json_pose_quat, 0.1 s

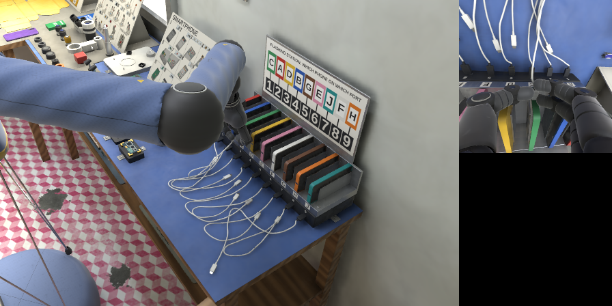R 784 -344 111, 26 14 -95, -1 99 14, 0, tips 0 -14 159, 15 5 161, -15 13 162. Base. Camera 107 -1206 1001, 45 60 -66, 81 -59 1
{"arm": {"position": [0.784, -0.344, 0.111], "rotation": [0.132, 0.002, 0.989, 0.072], "gripper": 0.000, "thumb": [0.000, -0.014, 0.159], "index": [0.015, 0.005, 0.161], "middle": [-0.015, 0.013, 0.162]}, "base": [0.000, 0.000, 0.000]}

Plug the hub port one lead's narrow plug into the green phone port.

{"arm": {"position": [0.789, -0.345, 0.111], "rotation": [0.132, 0.003, 0.989, 0.072], "thumb": [0.000, 0.001, 0.150], "index": [0.015, -0.006, 0.153], "middle": [-0.015, -0.003, 0.153]}}
